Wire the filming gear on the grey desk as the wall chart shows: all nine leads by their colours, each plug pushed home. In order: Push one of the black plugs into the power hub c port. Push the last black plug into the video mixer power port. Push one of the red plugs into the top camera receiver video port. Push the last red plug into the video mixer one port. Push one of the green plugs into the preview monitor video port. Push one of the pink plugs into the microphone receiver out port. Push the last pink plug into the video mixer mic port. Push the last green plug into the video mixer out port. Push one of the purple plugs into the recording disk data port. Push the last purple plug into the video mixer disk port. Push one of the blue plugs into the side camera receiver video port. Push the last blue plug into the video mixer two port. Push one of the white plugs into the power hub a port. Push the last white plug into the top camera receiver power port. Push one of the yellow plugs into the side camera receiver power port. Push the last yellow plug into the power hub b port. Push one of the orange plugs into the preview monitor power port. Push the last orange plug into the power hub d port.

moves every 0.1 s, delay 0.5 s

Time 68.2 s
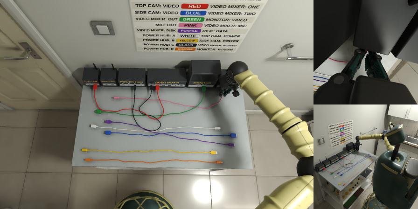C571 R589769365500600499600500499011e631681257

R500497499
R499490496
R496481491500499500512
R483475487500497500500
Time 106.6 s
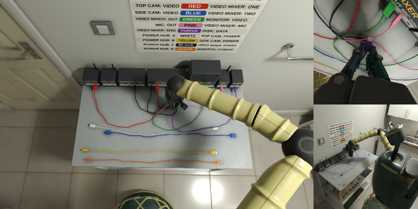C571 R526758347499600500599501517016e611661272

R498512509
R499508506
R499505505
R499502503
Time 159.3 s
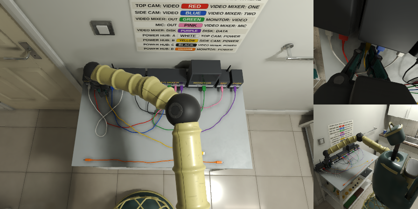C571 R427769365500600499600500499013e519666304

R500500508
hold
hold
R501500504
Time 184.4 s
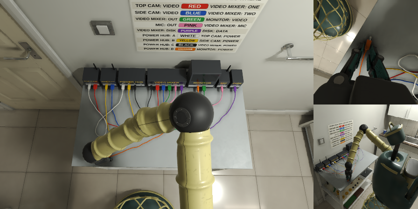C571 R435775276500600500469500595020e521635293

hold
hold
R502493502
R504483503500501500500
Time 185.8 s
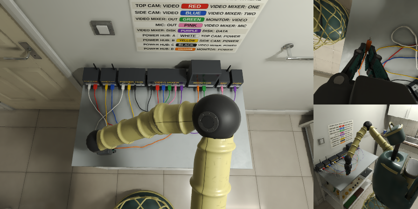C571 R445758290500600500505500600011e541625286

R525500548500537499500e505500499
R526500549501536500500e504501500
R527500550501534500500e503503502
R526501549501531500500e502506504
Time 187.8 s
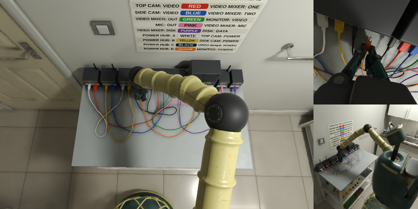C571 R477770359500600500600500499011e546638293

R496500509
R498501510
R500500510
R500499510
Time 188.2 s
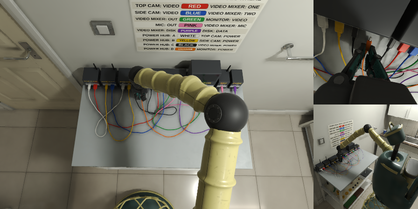C571 R477769360500600500600500499011e546638293

R500500510
R500500509
hold
R500500505
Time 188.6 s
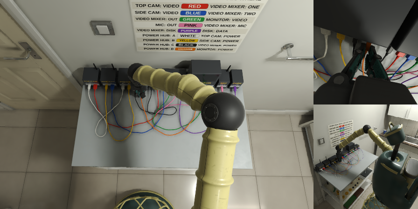C571 R476770364500600500600500499011e544641295

hold
R500500506
R500500507
hold
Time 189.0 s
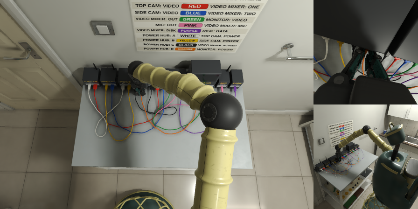C571 R476769366500600499600500499011e544642295

hold
hold
R500500504
R500499501502500500510
R500499501501500500506
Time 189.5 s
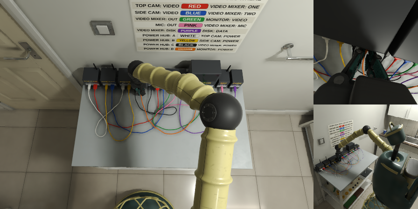C571 R476769366500600499600500499011e543643296

hold
R500500499
R500498499
R500490496
R500479492500500500540
R500469484500500500540e508476487
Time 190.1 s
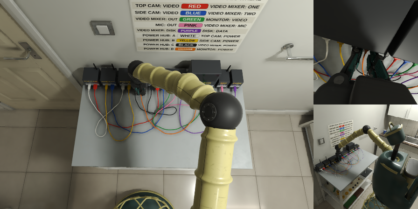C571 R476769366500600499600500499017e543642295

R499463476500500500540e511470482
R499463464500500500540e512465477
R499466454500500500540e512462474
R498471450500500500540e511464473
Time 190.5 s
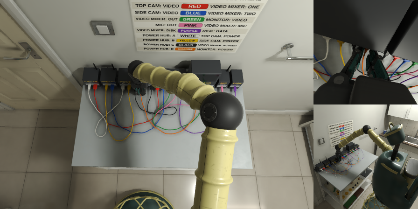C571 R476765365500600500600500499018e544638293

R499475450499500500517e510468474
R499480455e508474477
R499483462e507478480
R499486469e506484484
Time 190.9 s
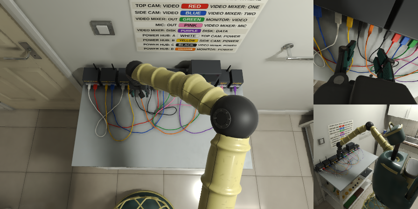C571 R476751352500600501600500499082e549622283

R499489477e505489488
R499494488
hold
R500500500
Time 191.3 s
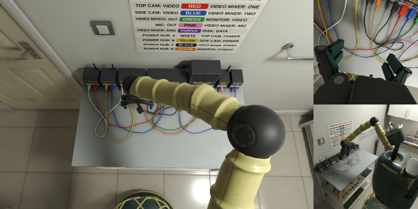C571 R476740330500600501600500499111e553609272

hold
hold
R499500500
hold
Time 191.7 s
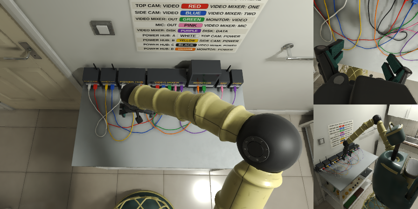C571 R476737324500600501600500499111e554606269

hold
hold
hold
hold
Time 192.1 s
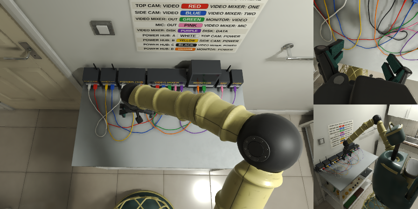C571 R476737324500600500600500499111e554606269

hold
hold
hold
hold
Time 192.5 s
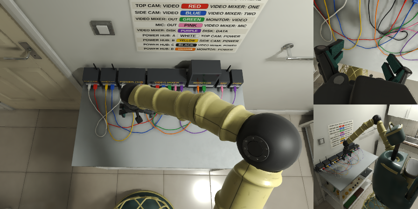C571 R476737324500600500600500499111e554606269

hold
hold
hold
hold
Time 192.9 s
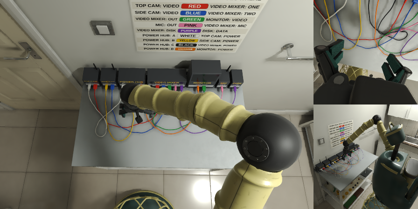C571 R476737324500600500600500499111e554606269

hold
hold
hold
hold
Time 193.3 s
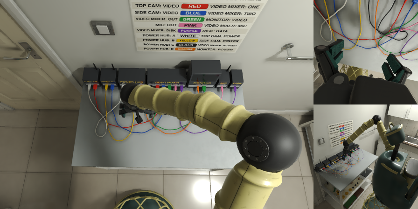C571 R476737324500600500600500499111e554606269

done
